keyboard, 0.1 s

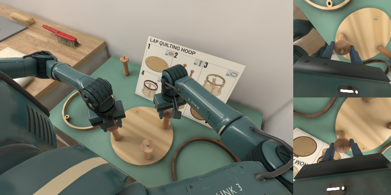R 77 533 323, -1 100 0, -95 0 -31, 47. L -136 532 268, 0 100 1, 95 0 32, 47. Base. Camera 658, -1 80 61, 100 1 0

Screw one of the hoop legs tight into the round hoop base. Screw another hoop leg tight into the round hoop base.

R> e3 x3 L> e3 x3
